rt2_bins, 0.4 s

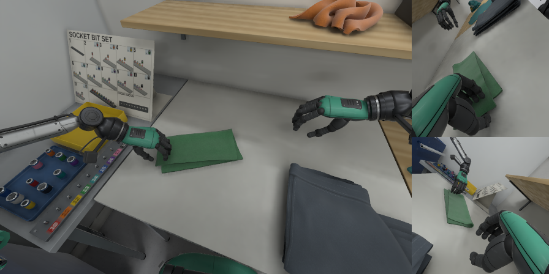R 502 -219 930, 10 39 -92, 18 90 40, 34, tips 14 22 124, 21 71 126, 4 71 125, -12 72 122, -27 74 109. L 422 224 821, 6 -12 -99, -21 97 -13, 32, tips 15 -23 124, 21 -71 126, 4 -71 125, -13 -71 121, -27 -73 109. Base. Head 8 42. Camera 138 12 1287, 64 10 -76, 14 -99 -2

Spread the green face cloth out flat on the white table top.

0 128 128 128 128 128 128 165 128 128 128 128 128 128 128 128 128 128 128 128 128 128 128 128 127 124 128 128 128 169 128 128 128 128 128 127 128 128 128 128 128 128 128 128 128 128 128 128 128 128
